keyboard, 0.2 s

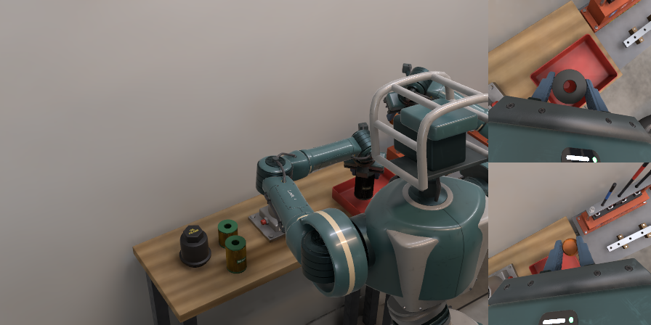R 412 1180 1761, -13 86 50, 97 -1 26, 26. L 314 1289 1628, 15 86 49, 95 0 -30, 55. Base. Camera 1404, -2 61 80, 100 3 0

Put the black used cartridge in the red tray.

R> x26 L> f16 x5
